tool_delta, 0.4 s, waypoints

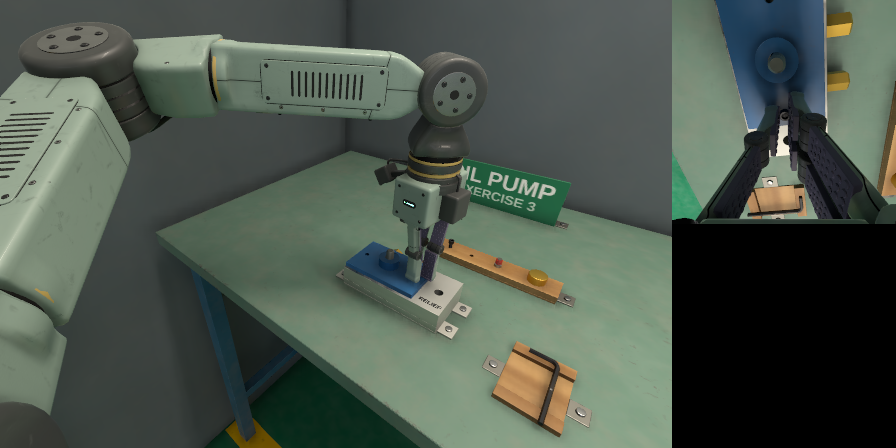R 118 309 382, 0 100 0, 74 0 67, 7. Camera 373, 0 52 85, 100 1 0

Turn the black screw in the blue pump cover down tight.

R501500501500500588493
